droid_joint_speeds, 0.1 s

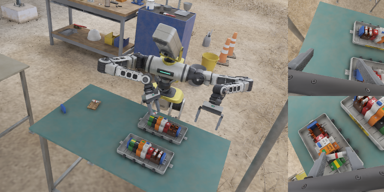R joints 100 31 -90 122 -100 62 37, 385 29 129, 28 47 -84, 86 -52 0, 50. L joints 9 97 7 127 84 -64 -146, 431 338 186, 64 -9 -77, -14 -99 0, 110. Torso joints 355. Base. Camera 1557 237 1067, -79 -20 -58, -32 94 12

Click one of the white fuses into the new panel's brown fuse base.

[-0.10, -0.70, 0.05, -0.59, 0.07, -0.09, -0.28, 0.64, 0.00, -0.01, -0.01, 0.01, -0.02, 0.00, 0.00, 0.00, 0.004, 0.000, 0.000, 0.00]
